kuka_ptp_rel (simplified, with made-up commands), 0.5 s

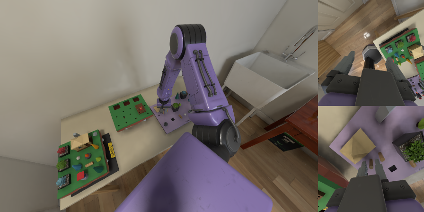R joints 130 23 -14 112 -8 -17 36, 398 -400 49, 0 0 -100, -72 -69 0, 26. L joints 153 85 46 117 54 132 -167, 401 389 342, 0 0 -100, 50 -87 0, 94. Torso joints 831. Base. Head -45 53. Camera 103 -53 718, 42 -43 -80, -71 -70 0

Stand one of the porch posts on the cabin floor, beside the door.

R: PTP_REL {A1 -0.16, A2 0.04, A3 0.05, A4 -0.14, A5 0.04, A6 -0.03, A7 -0.02}
R: GRIP(0.0)
L: PTP_REL {A1 -0.05, A2 -0.09, A3 0.01, A4 -0.04, A5 0.09, A6 -0.08, A7 0.07}
